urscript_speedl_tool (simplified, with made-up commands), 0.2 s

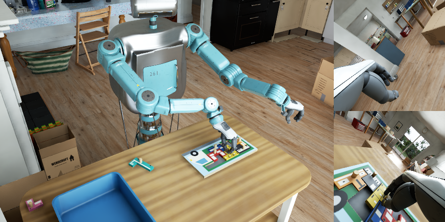R 280 872 1036, 5 100 -8, 66 -10 -74, 10, tips 15 34 125, 21 58 125, 4 59 126. L 616 811 1180, 15 97 17, -96 19 -22, 25, tips 15 -27 124, 22 -67 125, 4 -67 126. Base. Camera 1706, 0 54 84, 100 0 0

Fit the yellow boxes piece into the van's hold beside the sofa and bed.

right: speedl(in_tool([0.000, 0.000, 0.000, 0.00, 0.00, 0.00]), a=5)
right: rq_move(193)
right: set_thumb([0.000, -0.029, -0.001])
right: set_index([0.000, 0.026, 0.000])
right: set_middle([0.000, 0.028, 0.000])
left: speedl(in_tool([0.000, 0.000, 0.000, 0.00, 0.00, 0.00]), a=5)
left: rq_move(187)
left: set_thumb([0.000, 0.000, 0.000])
left: set_index([0.000, 0.000, 0.000])
left: set_middle([0.000, 0.000, 0.000])
set_base([0.000, 0.000, 0.00])
